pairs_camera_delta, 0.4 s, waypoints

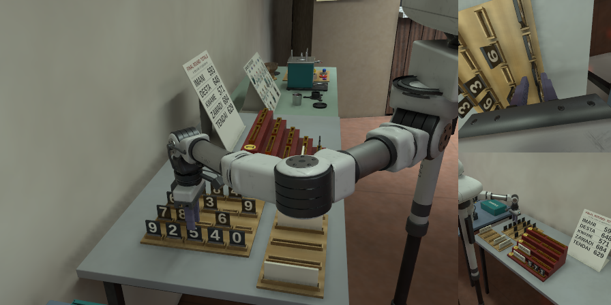R -93 178 1008, 4 90 42, -24 42 -88, 26. Base. Camera 664, -4 -90 -43

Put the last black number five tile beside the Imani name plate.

position x=+1 y=+18 z=+9 rotation rx=-0.1 ry=-0.5 rz=-0.2 grip=-11 | base forward=-1 left=+0 turn_left=+0.0
